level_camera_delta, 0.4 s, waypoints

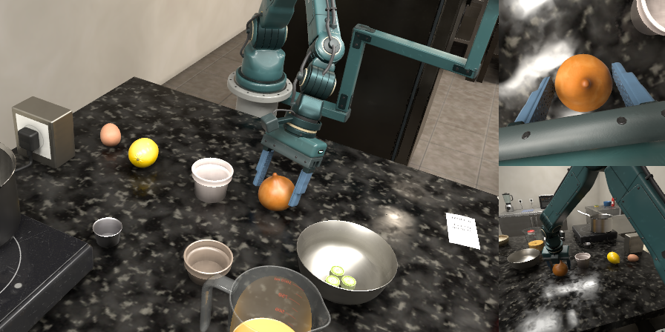R 127 631 867, -22 94 -26, -77 0 64, 76. Camera 672, 7 56 83, 99 -12 0

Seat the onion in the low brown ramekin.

R500493498500500500486
